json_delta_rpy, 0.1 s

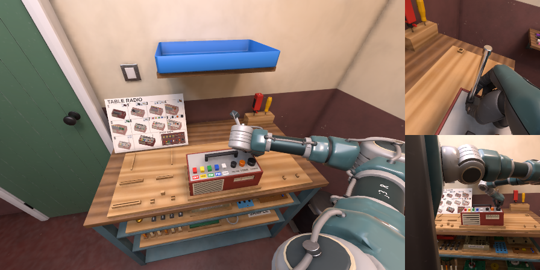R 437 -460 155, 42 -12 -90, -29 -96 -1, 1, tips 11 36 123, 16 60 125, 6 44 68, -10 40 60, -21 40 55. Base. Head -31 40. Camera 127 -49 635, 66 -39 -64, -51 -86 0

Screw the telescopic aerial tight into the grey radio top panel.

{"arm": {"position": {"x": -0.4, "y": 0.0, "z": 0.2}, "grip": 0.00, "ring": {"ring_x": 0.0, "ring_y": 0.5, "ring_z": -1.3}}}
